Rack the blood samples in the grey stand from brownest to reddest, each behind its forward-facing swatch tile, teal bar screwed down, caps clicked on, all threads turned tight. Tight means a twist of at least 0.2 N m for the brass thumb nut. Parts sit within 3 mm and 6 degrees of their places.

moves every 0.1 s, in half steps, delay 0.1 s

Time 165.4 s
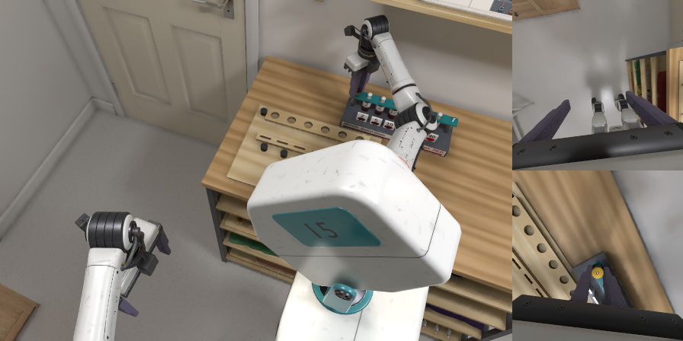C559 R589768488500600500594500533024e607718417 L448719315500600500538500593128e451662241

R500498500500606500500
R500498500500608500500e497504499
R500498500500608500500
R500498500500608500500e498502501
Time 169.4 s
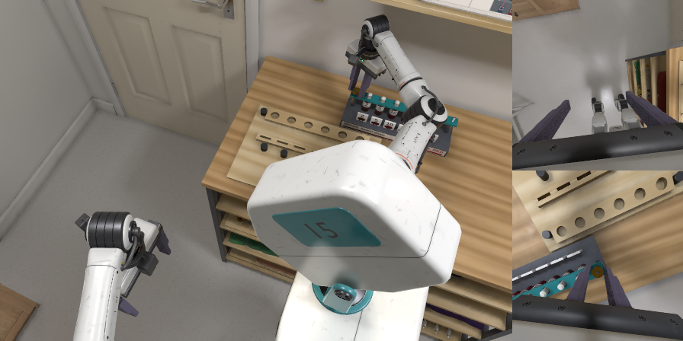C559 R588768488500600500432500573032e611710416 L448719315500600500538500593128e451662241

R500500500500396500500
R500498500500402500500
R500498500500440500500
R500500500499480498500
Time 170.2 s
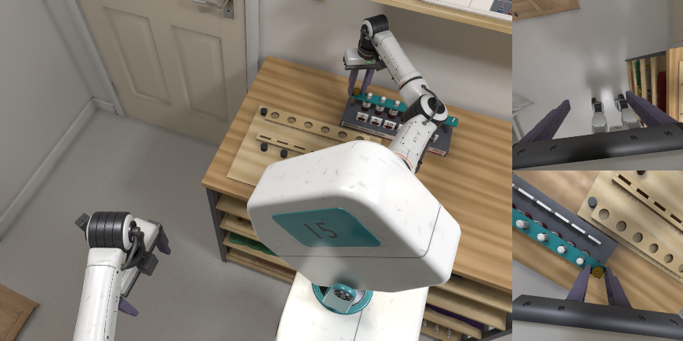C559 R589768487500600500400500494032e611710416 L448719315500600500538500593128e451662241

R500502500500494500500
R500502500500498500500
R500502500500538500500
R500500500500584500500
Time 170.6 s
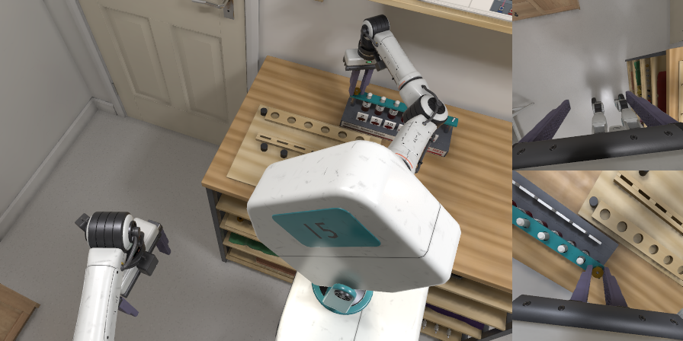C559 R588768487500600500400500497024e611710417 L448719315500600500538500593128e451662241

R500500500500604500500
R500500500500606500494
R500500500500608500500
R500500500500608500500
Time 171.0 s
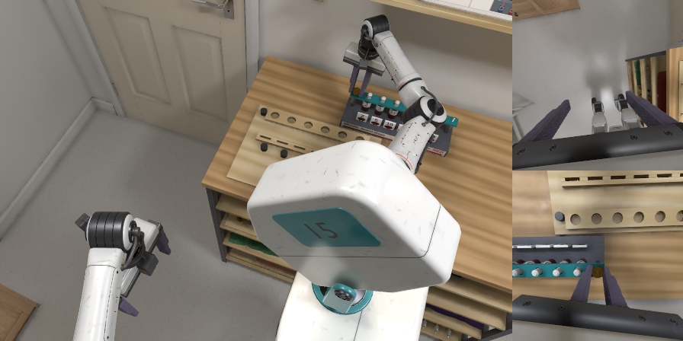C559 R589768487500600500420500560024e611711416 L448719315500600500538500593128e451662241

R500500500500608500500
R500500500500608500500
R500500500500606500500
R500500500500606500500
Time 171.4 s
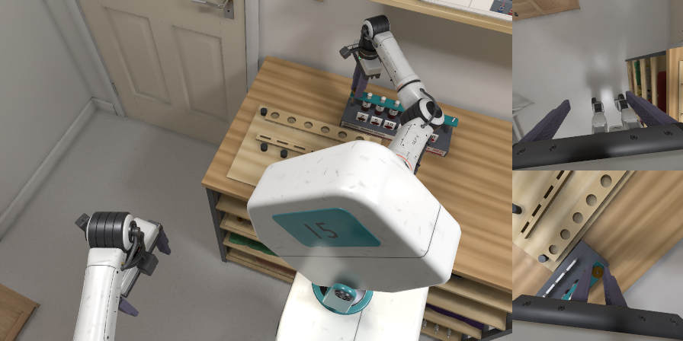C559 R589768487500600500500500600024e610713416 L448719315500600500538500593128e451662241

R500500500500608500500
R500500500500608500500e492514501
R500500500500608500500
R500500500500606500500
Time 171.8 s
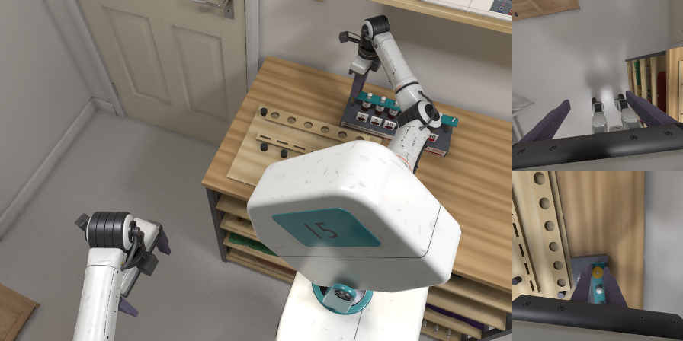C559 R589768487500600500573500568024e608716416 L448719315500600500538500593128e451662241

R500500500500606500500
R500500500500608500500
R500500500500608500500
R500500500500608500500
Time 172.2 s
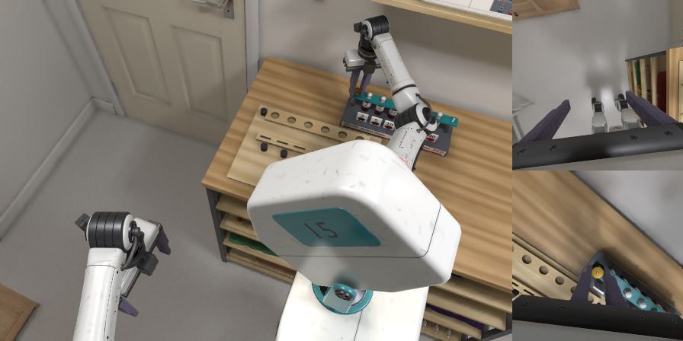C559 R589768487500600500600500493024e607719416 L448719315500600500538500593128e451662241

R500500500500608500500
R500500500500606500500e498502501
R500500500500606500500
R500500500500608500500e501496502
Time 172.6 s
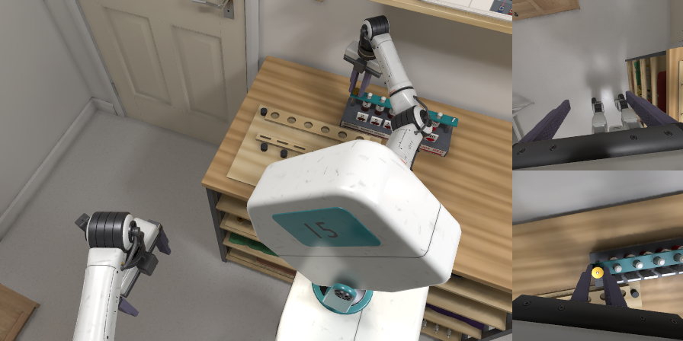C559 R589768487500600500563500422024e606720417 L448719315500600500538500593128e451662241

R500500500500608500500
R500500500500606500500e498502501
R500500500500606500500e501498502
R500500500500608500500
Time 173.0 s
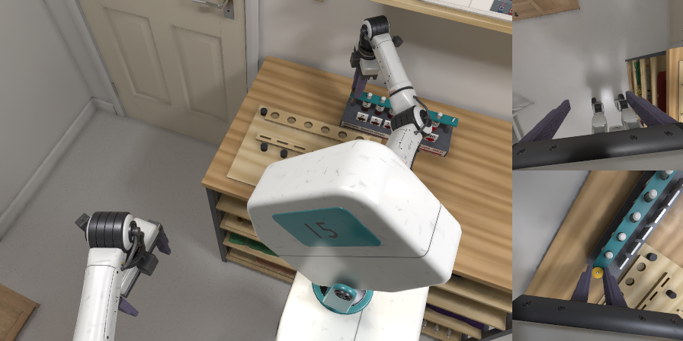C559 R589768487500600500486500401024e606720417 L448719315500600500538500593128e451662241

R500500500500608500500
R500500500500598500510
R500498500500556500509
R500498500500504500500
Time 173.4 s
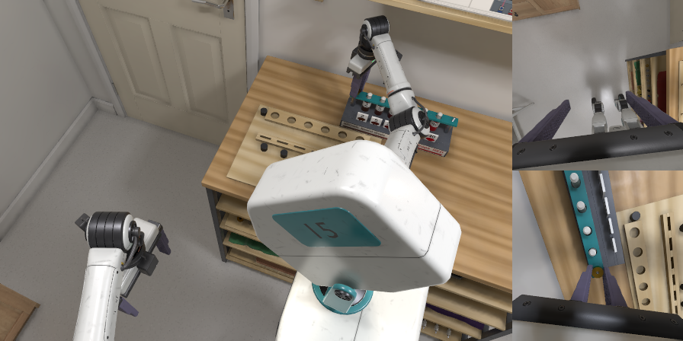C559 R589768487500600500426500433024e604721417 L448719315500600500538500593128e451662241

R500500500500452500500
R500500500500414500500
R500500500500398500500
R500500500500394500500
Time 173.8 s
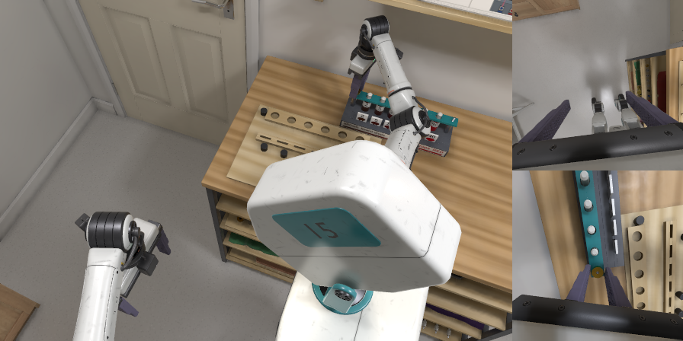C559 R589768487500600500456500410033e606720417 L448719315500600500538500593128e451662241

R500500500500394500500
R500500500500396500500
R500500500500396500500
R500500500500396500500
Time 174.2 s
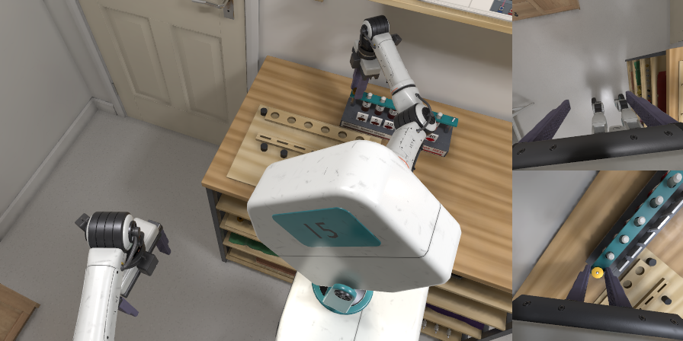C559 R589768487500600500534500406033e608717416 L448719315500600500538500593128e451662241

R500498500500396500500
R500498500498396501500
R501500502500396500500
R500500500501394502500
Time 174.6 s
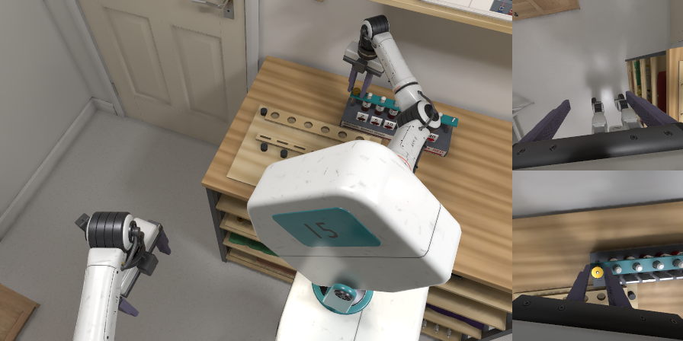C559 R589768487500600500587500450033e609715417 L448719315500600500538500593128e451662241

R500500500500394500500
R500500500500396500500
R500500500500396500500
R500500500500396500500
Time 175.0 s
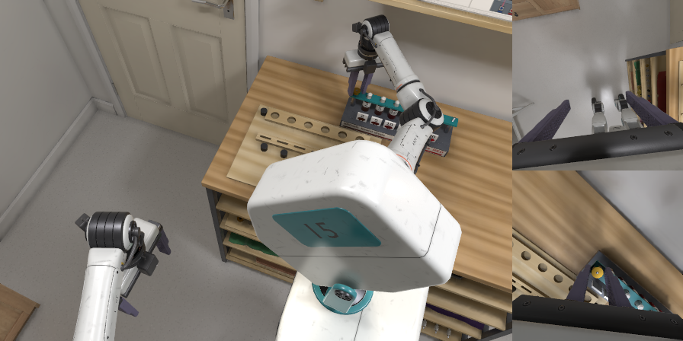C559 R589768487500600500593500538033e610712416 L448719315500600500538500593128e451662241

R500500500500396500500
R500500500498396501500
R500500500498396501500
R500500500500396500500
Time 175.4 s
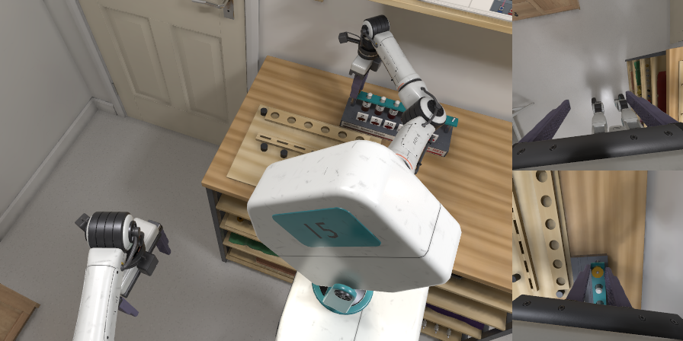C559 R589768487500600500538500593033e611711417 L448719315500600500538500593128e451662241

R500500500500396500500
R500500500500396500500e498504501
R500500500500394500500
R500500500500394500500
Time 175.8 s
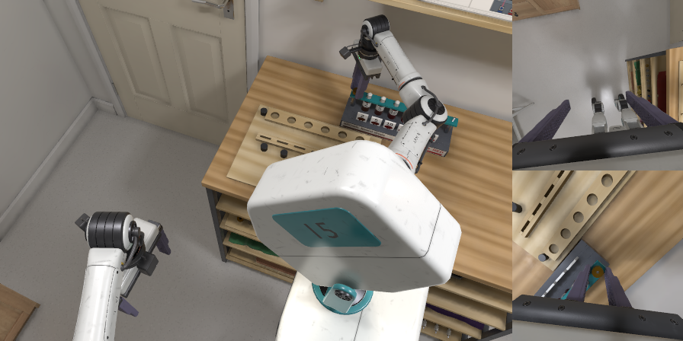C559 R589768488500600500460500591033e611711416 L448719315500600500538500593128e451662241

R500500500500396500500
R500500500500402500477
R500500500500434500500
R500500500500470500500
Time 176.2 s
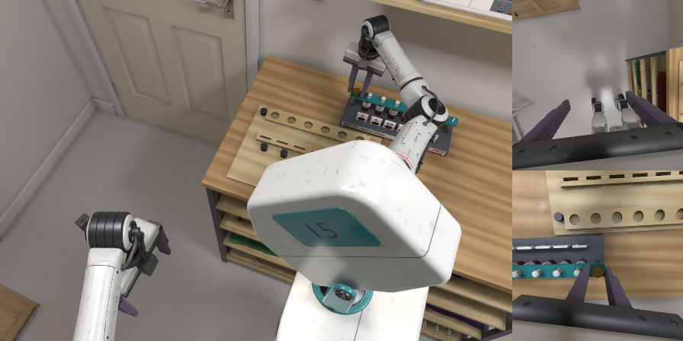C559 R589768487500600500408500540033e612710416 L448719315500600500538500593128e451662241

R500500500500490500500
hold
hold
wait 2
R500500500500546500500
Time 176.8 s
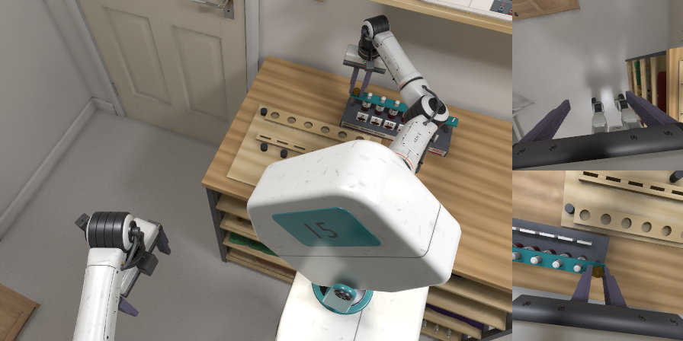C559 R589768488500600500405500532023e612710416 L448719315500600500538500593128e451662241

R500500500500592500500
R500500500500608500500
R500500500500608500500
R500500500500608500500
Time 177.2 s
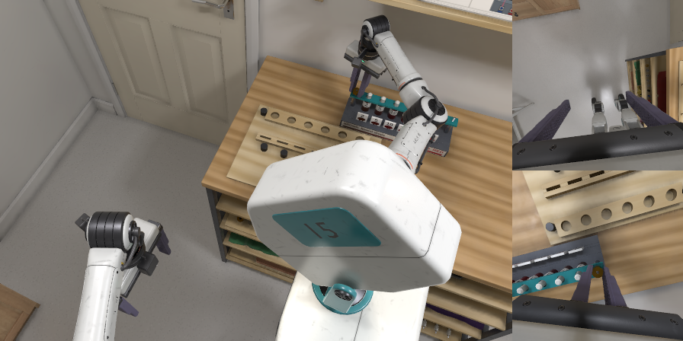C559 R589768488500600500437500577023e611711416 L448719315500600500538500593128e451662241

R500500500500608500500
R500500500500608500500
R500500500500608500500
R500500500500608500500
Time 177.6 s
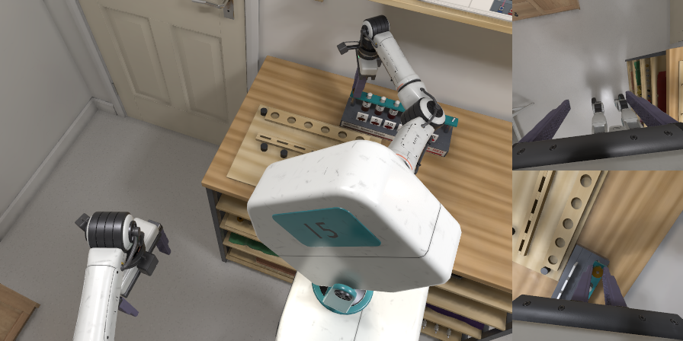C559 R589768487500600500514500599023e610712416 L448719315500600500538500593128e451662241

R500500500500608500500
R500498500500608500500
R500498500500608500500
R500498500500608500500
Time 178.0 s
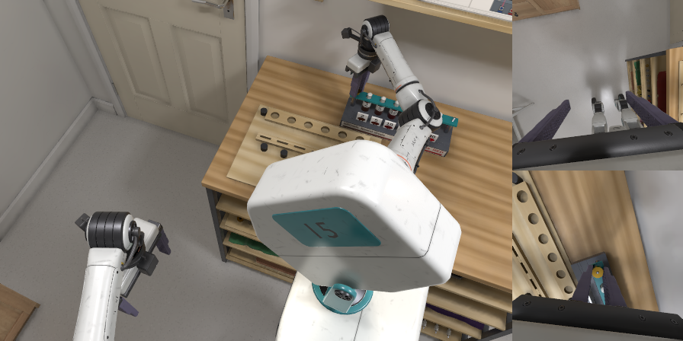C559 R589768487500600500588500548023e609715416 L448719315500600500538500593128e451662241

R500498500500608500500
R500498500500608500500
R500498500500608500500
R500498500500608500500
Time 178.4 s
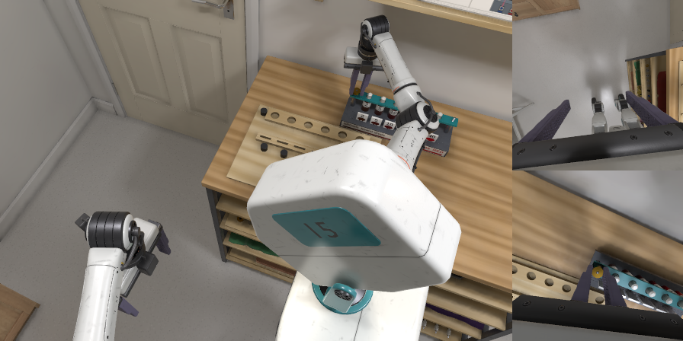C559 R588768487500600500595500468023e608717417 L448719315500600500538500593128e451662241

R500498500500608500500
R500498500500608500500
R500498500500610500500
R500498500500610500500e496504501
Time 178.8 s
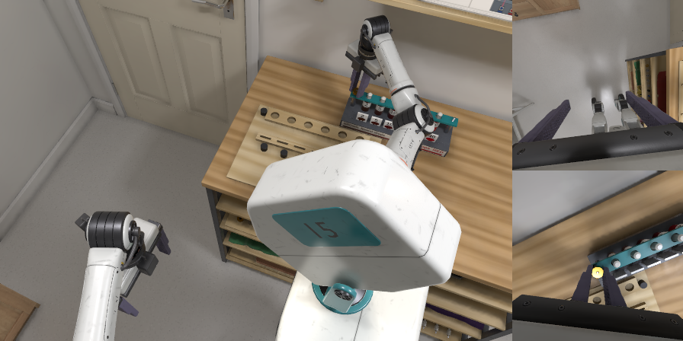C559 R588768487500600500541500409023e606720417 L448719315500600500538500593128e451662241

R500498500500612500500e501496502
R500498500499614498500
R500498500500604500500
R500500500500564500500
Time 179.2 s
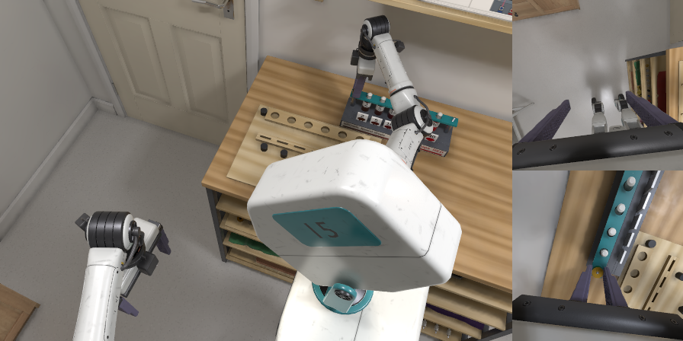C559 R589768487500600500461500408024e605720417 L448719315500600500538500593128e451662241

R500500500500524500500
hold
hold
R502500499500536500500
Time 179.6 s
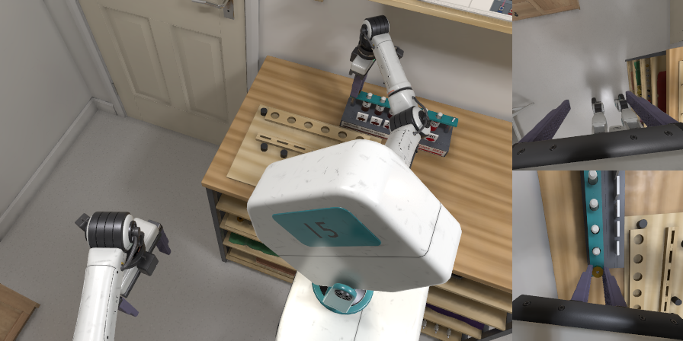C559 R588768488500600500446500416023e605721417 L448719315500600500538500593128e451662241

R502500499500564500500
R500500500500548500500
hold
hold
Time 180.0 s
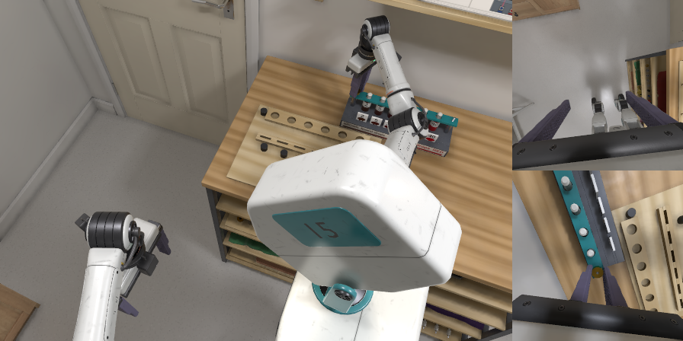C559 R589768487500600500423500436024e604722417 L448719315500600500538500593128e451662241

R500500500500502500511
hold
hold
hold
hold
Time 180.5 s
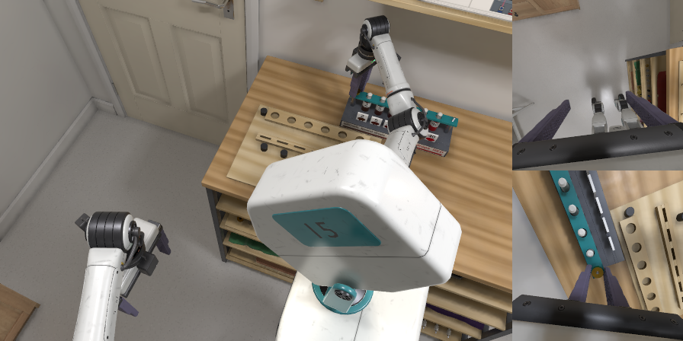C559 R589768487500600500423500436035e604722417 L448719315500600500538500593128e451662241

hold
R498500501500494500500
R500500500500454500500
R500496500500420500500
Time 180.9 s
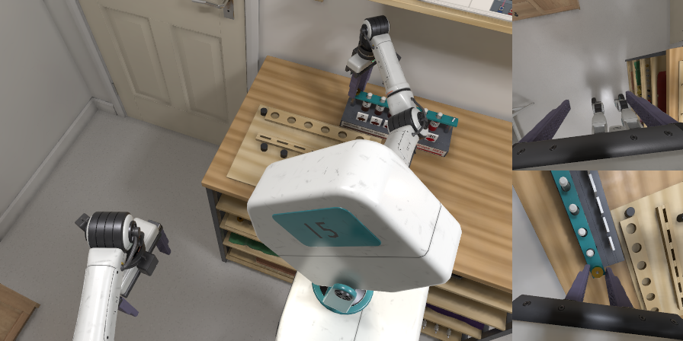C559 R589768487500600500433500426035e604721417 L448719315500600500538500593128e451662241

R499476498500442500500
R497458492500478500500e513476502
R486468467500490500500e529490486
R474492439500490500504e542510468
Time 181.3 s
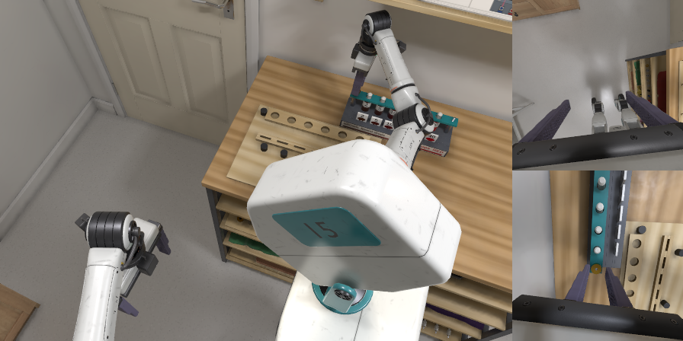C559 R587762484500600500457500410035e608718416 L448719315500600500538500593128e451662241

R469518430498488501500e544516461
R469538437498486501500e534518465
R475544454e522520471
R484540472498498501500
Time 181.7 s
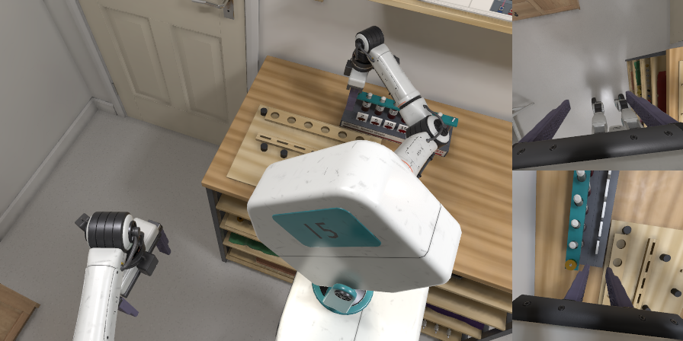C559 R581768471501600501465501406039e616722408 L448719315500600500538500593128e451662241

R491524486
hold
hold
R500500500
hold
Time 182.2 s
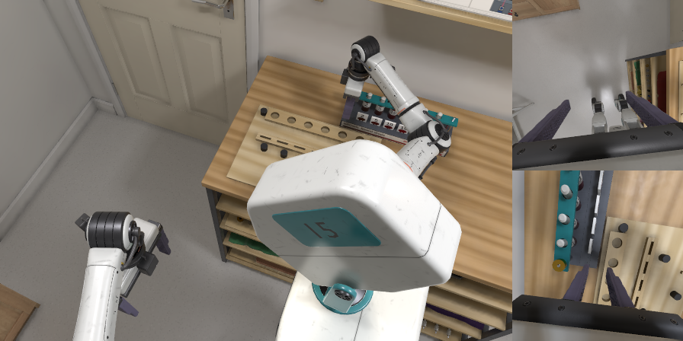C559 R580771469500600500465500406039e616723407 L448719315500600500538500593128e451662241

hold
B496500500
B484500500
B469500500
B456500500
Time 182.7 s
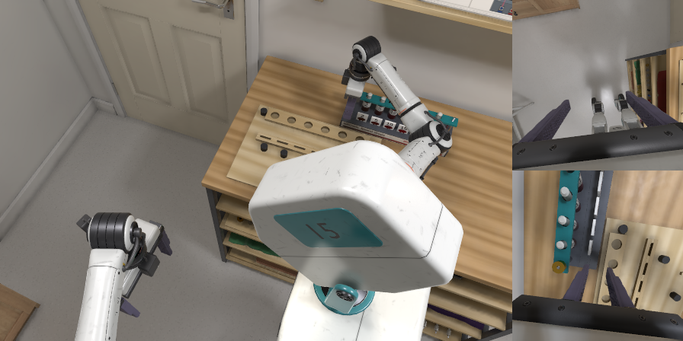C559 R582771469501600500465500406039e619723406 L449719314500600500538500593128e453662240

B450500500
B452500500
B461500500
B474500500
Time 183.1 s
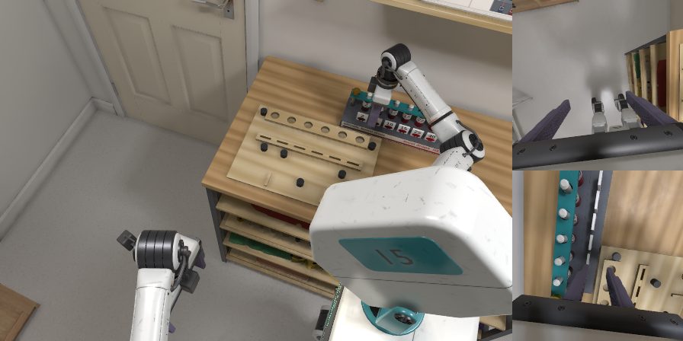C559 R604771460500600500465500406039e642724396 L472719305500600500538500592128e476662230

R496500501500498500500
hold
R496502501
hold
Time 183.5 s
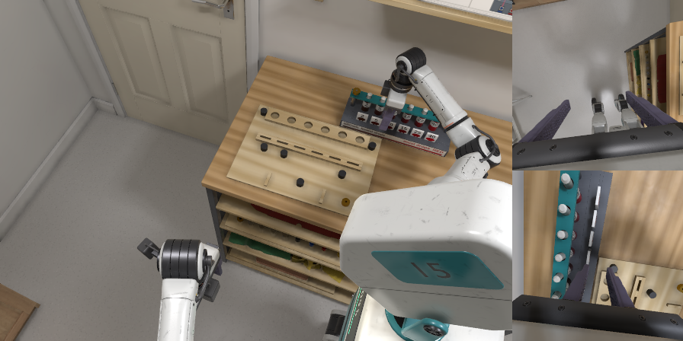C559 R607771458500600500466500406039e644724395 L475719304500600500538500593128e478662229

hold
hold
hold
R486506473500486500500
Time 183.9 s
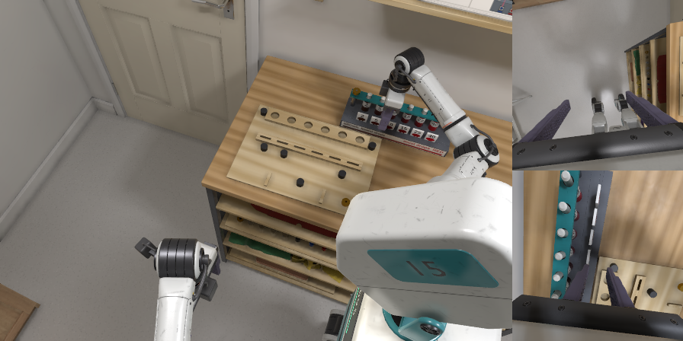C559 R607771458500600500466500406039e644724395 L475719304500600500538500593128e478662229

R472510444500474500500
R463512430500468500500
R459512425500464500500
R460514423498462501500
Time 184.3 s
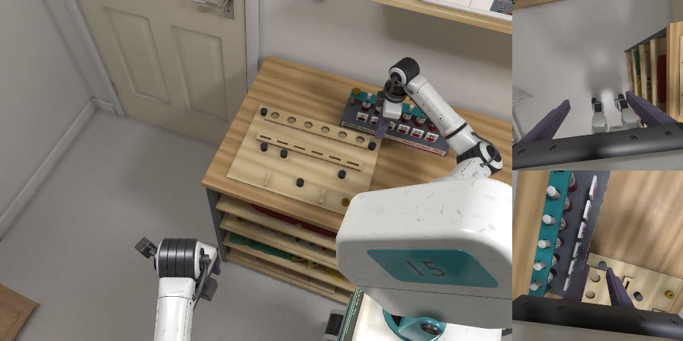C559 R601773446500600501485501401039e647728389 L475719304500600500538500593128e478662229

R462516422498464501500
R460516423498464501500
R458514423498462501500
R460514423498462501500
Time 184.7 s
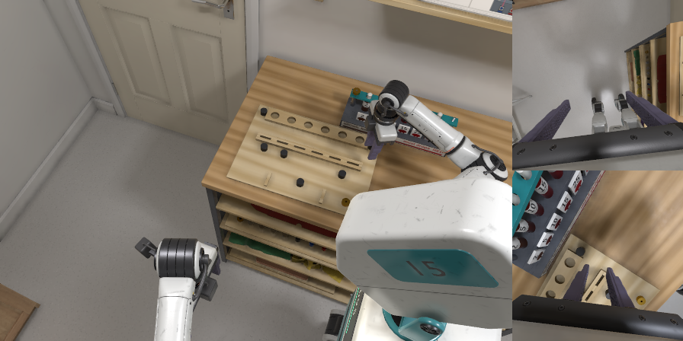C559 R592777429500600501514501401039e649730385 L475719304500600500538500593128e478662229

R460514423498464501500e506498494
R458514423498464501500e504494501
R460514423498464501500
R460514423498464501500
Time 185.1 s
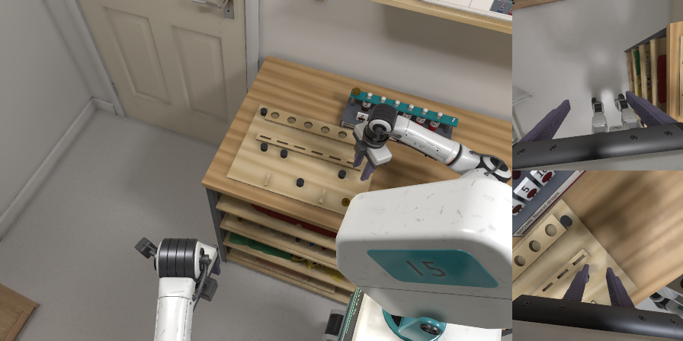C559 R583780412500600501541501409039e650729384 L475719304500600500538500593128e478662229

R461514425498464501500
R464516434498472501500
R471518449498484501500
R484512472498492501500
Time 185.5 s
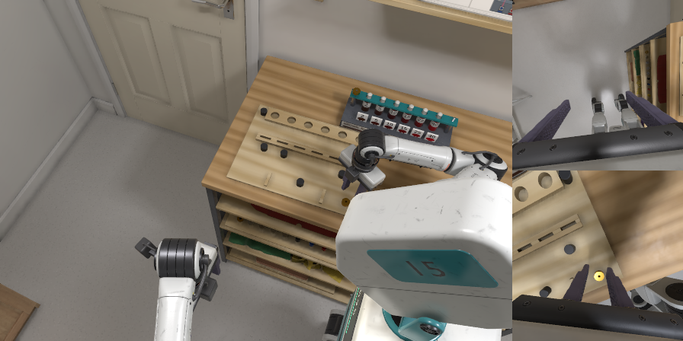C559 R574783397501600501561500421039e647728389 L475719304500600500538500593128e478662229

hold
hold
hold
R499512503
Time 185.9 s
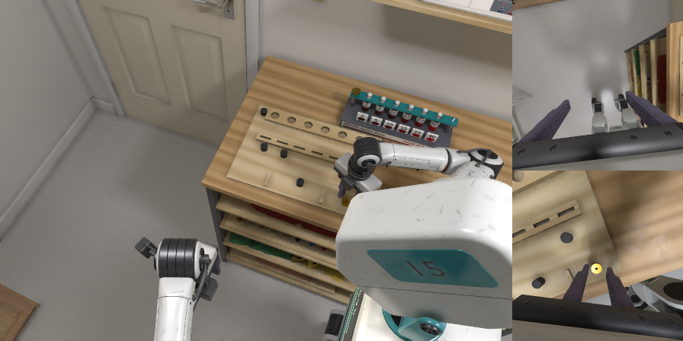C559 R573784394500600500563500422039e647729389 L475719304500600500538500593128e478662229

R499526503
R499526503e504498499
R498520501e504496501
R498512501
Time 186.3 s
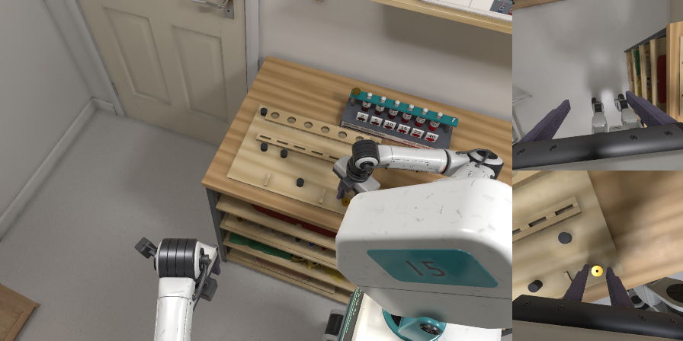C559 R573789395500600500563500422039e647728389 L475719304500600500538500593128e478662229

hold
R500500500
R500500500501500502460
hold
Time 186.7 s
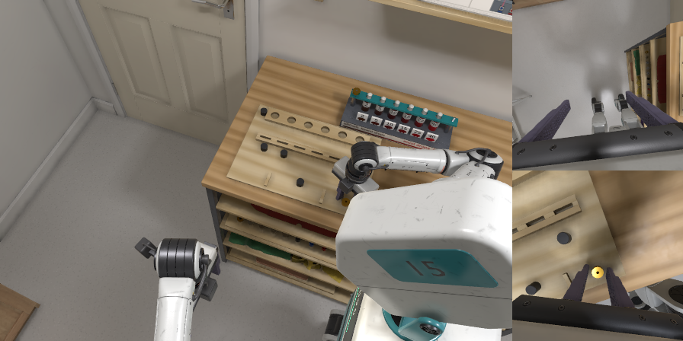C559 R573790395500600500563500422039e647728389 L475719304500600500538500593128e478662229

hold
hold
hold
hold
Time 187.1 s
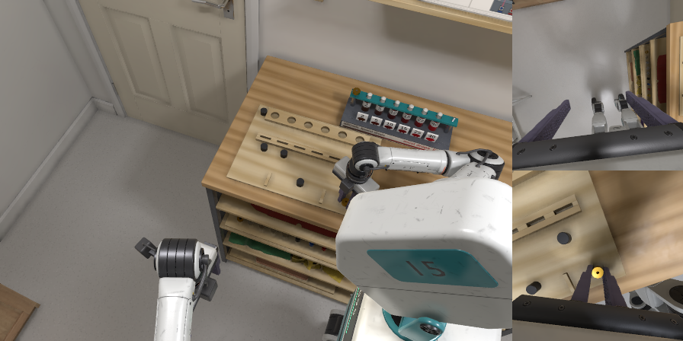C559 R573790395500600500563500422023e648729388 L475719304500600500538500593128e478662229

R503496501
R514478510500496500500
R529460522500490500500
R553462537499480498500
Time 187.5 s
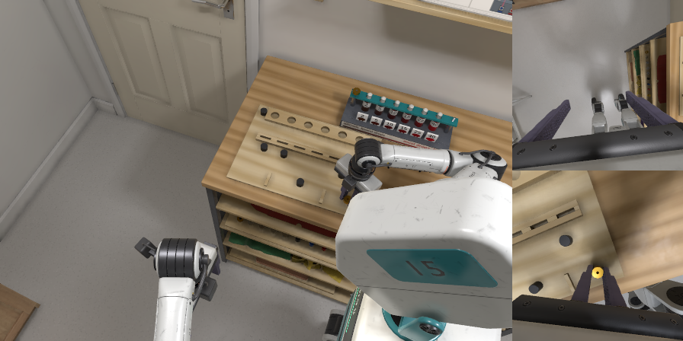C559 R576785397499600500566501425023e650728386 L475719304500600500538500593128e478662229

R573474551499472498500
R582478558500468500500
R582476558502468499500e526502448
R582478558501468497500e518504460
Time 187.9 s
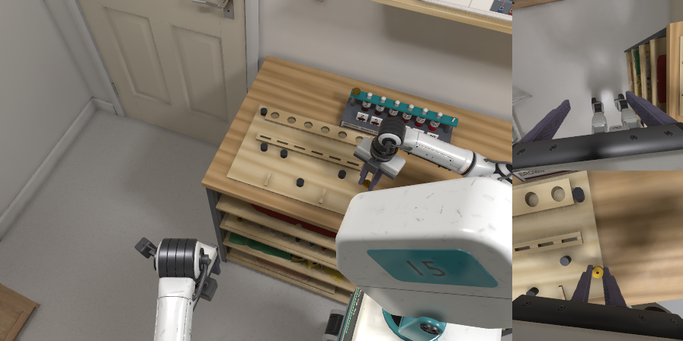C559 R591780408499600499579501439023e657726377 L475719304500600500538500593128e478662229

R580478559501466497500
R580478559501466497500
R580478559502466499500e505502485
R581476556502466499500e503504490
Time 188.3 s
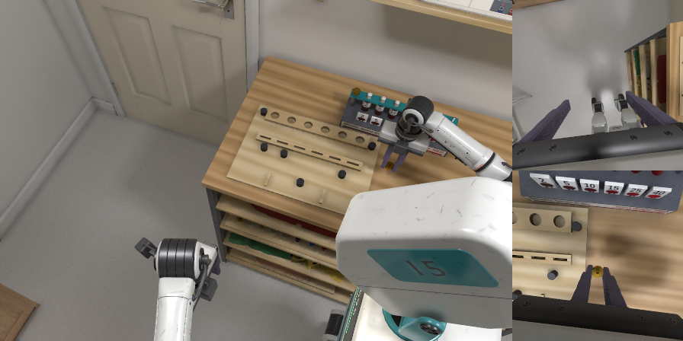C559 R609775420500600499592500461023e661724370 L475719304500600500538500593128e478662229

R581478556502468499500
R580478559501468497500
R580476559501466497500e497492516
R580476559501466497500e494494519
